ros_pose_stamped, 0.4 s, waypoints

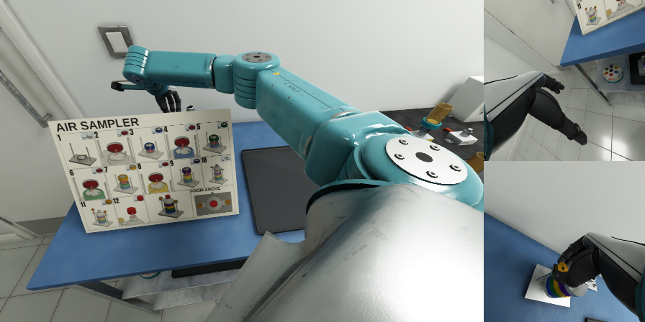R 660 -373 1001, 0 0 -100, 51 -86 0, 18, tips 14 29 124, 21 61 126, 4 63 125. L 364 196 892, -6 0 -100, -100 0 6, 96, tips 15 12 123, 21 -106 124, 4 -106 125. Base. Head -53 46. Camera 118 -64 1360, 42 -55 -72, -80 -61 0
right_pose: {position: {x: 0.6595, y: -0.3732, z: 1.0008}, orientation: {x: -0.964, y: -0.266, z: -0.001, w: 0.002}}
right_gripper: {position: 0.0178}
right_thumb: {thumb_x: 0.0141, thumb_y: 0.0294, thumb_z: 0.1239}
right_index: {index_x: 0.0210, index_y: 0.0612, index_z: 0.1256}
right_middle: {middle_x: 0.0039, middle_y: 0.0631, middle_z: 0.1249}
left_pose: {position: {x: 0.3643, y: 0.1961, z: 0.8923}, orientation: {x: 0.707, y: -0.707, z: -0.022, w: 0.020}}
left_gripper: {position: 0.0960}
left_thumb: {thumb_x: 0.0151, thumb_y: 0.0120, thumb_z: 0.1231}
left_index: {index_x: 0.0212, index_y: -0.1057, index_z: 0.1242}
left_middle: {middle_x: 0.0041, middle_y: -0.1062, middle_z: 0.1253}
base: {forward: 0.0000, left: 0.0000, turn_left: 0.000}
head: {pan: -0.919, tilt: 0.801}

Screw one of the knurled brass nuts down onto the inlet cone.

right_pose: {position: {x: 0.6596, y: -0.3750, z: 1.0009}, orientation: {x: -0.992, y: -0.122, z: 0.000, w: 0.001}}
right_gripper: {position: 0.0029}
right_thumb: {thumb_x: 0.0158, thumb_y: 0.0451, thumb_z: 0.1192}
right_index: {index_x: 0.0210, index_y: 0.0510, index_z: 0.1215}
right_middle: {middle_x: 0.0046, middle_y: 0.0577, middle_z: 0.1231}
left_pose: {position: {x: 0.3643, y: 0.1958, z: 0.8922}, orientation: {x: 0.707, y: -0.707, z: -0.022, w: 0.021}}
base: {forward: 0.0001, left: 0.0000, turn_left: 0.000}
